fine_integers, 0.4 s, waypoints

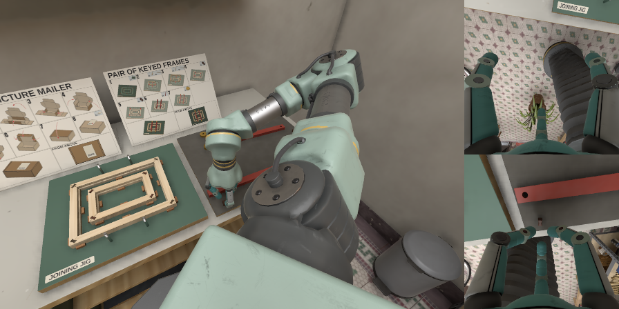R 235 -418 65, 0 0 -100, -98 -22 0, 23, tips 0 -20 147, 17 10 147, -17 10 146. L 444 85 279, 0 0 -100, 0 -100 0, 142, tips 0 82 147, 71 -41 147, -71 -41 147. Base. Head -65 44. Camera 59 -77 619, 30 -65 -70, -91 -42 0
23539,-41754,6472,24496,-19652,14,2313,0,-1960,14678,1678,991,14692,-1693,989,14642,44365,8531,27919,-31402,-7,25,14210,0,8201,14657,7110,-4104,14653,-7109,-4103,14653,0,0,0,-11415,7717

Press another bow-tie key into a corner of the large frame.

23776,-41724,5678,24416,-19752,-11,2328,0,-1983,14671,1688,1031,14695,-1711,1040,14621,44402,8532,27908,-31406,-11,26,14210,0,8201,14656,7110,-4105,14652,-7109,-4103,14653,-7,5,2,-11410,7718
